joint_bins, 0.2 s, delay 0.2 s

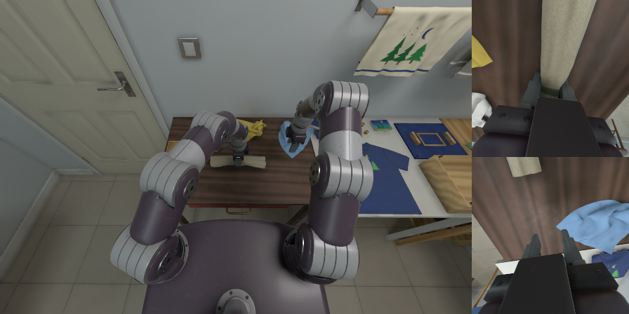R joints 9 49 9 84 0 37 -97, 524 -260 914, 0 0 -100, 100 -2 0, 42. L joints -25 56 29 60 0 35 -66, 500 -12 823, 1 0 -100, -100 2 -1, 36. Torso joints 754. Base. Head 0 57. Camera 14 -1 1616, 54 0 -84, 0 -100 0

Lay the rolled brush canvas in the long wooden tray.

128 128 128 128 128 128 128 114 128 128 128 128 128 128 128 90 128 128 128 128 128 128
